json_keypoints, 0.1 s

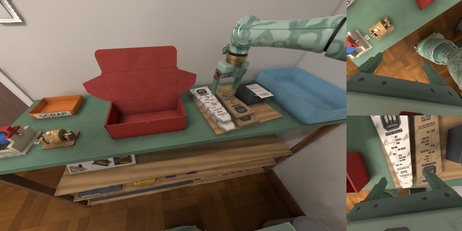R 594 -313 146, 1 0 -100, 17 -98 0, 98. L 405 367 230, 4 -9 -100, -70 -71 3, 110. Base. Head -10 46. Camera 181 -14 449, 69 -12 -72, -17 -99 0
{"right": {"points": [591.9, -313.1, 265.7, 583.4, -254.7, 145.7, 603.9, -370.9, 145.7]}, "left": {"points": [400.7, 376.9, 349.6, 359.8, 320.4, 232.3, 451.2, 412.8, 227.9]}, "base": [0.0, 0.0, 0.000], "head": [-0.168, 0.801]}

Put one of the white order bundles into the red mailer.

{"right": {"points": [636.7, -298.5, 251.1, 628.1, -240.7, 130.8, 648.4, -356.9, 131.4]}, "left": {"points": [401.3, 377.4, 349.0, 360.3, 320.8, 231.8, 451.6, 413.2, 227.3]}, "base": [-0.1, 0.2, 0.000]}
